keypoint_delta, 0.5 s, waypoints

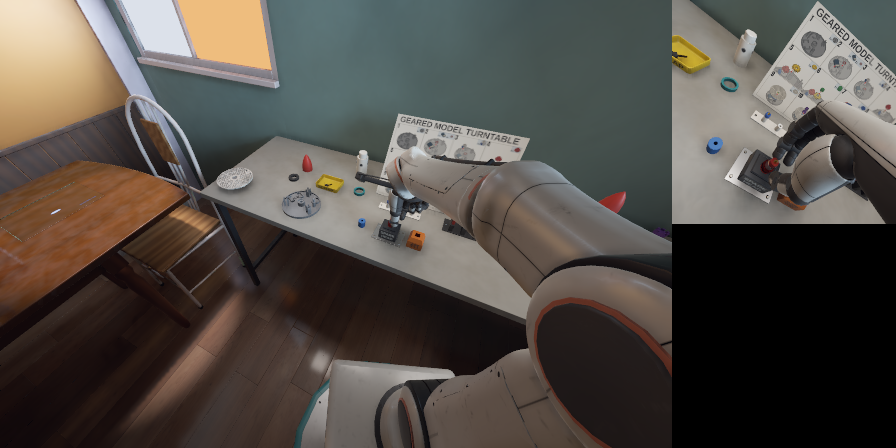R 192 544 534, 0 100 -1, 44 1 90, 18, tips 22 46 176, 33 85 177, 9 86 177, -14 57 94, -30 55 85. Camera 635, 0 73 68, 100 0 0

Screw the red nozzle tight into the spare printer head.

R486500508504500508496499492t500507500i501502501m500492500r500500500l500500500
